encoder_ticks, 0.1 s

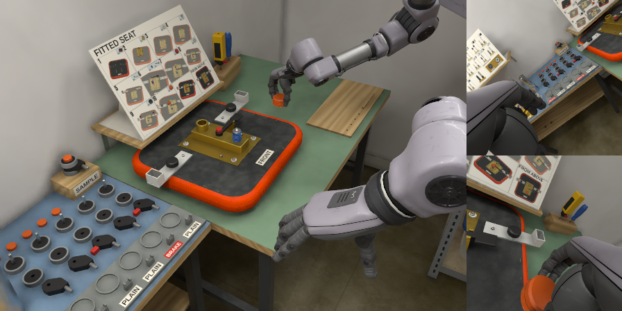R joints -26 24 103 -16 -73 91, 274 -494 154, 0 0 -100, 26 -96 0, 44, tips 14 16 124, 23 75 125, 5 75 125, -12 43 55, -28 40 51. L joints 10 36 124 52 -89 -18, 475 325 404, 6 7 -100, -74 67 0, 96, tips 15 12 123, 26 -105 124, 5 -106 125, -16 -106 122, -40 -102 103. Torso joints 658. Base. Camera 677 680 893, -16 -77 -62, -97 22 -3
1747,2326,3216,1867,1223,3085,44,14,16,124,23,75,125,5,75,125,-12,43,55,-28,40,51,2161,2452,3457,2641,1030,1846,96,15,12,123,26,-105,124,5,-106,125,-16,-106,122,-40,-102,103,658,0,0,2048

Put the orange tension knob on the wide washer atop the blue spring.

1816,2281,3211,1850,1245,2942,29,17,40,119,22,63,123,5,64,122,-12,44,55,-27,40,51,2161,2453,3457,2643,1031,1846,96,15,12,123,26,-105,124,5,-106,125,-16,-106,122,-40,-102,103,658,0,0,2048
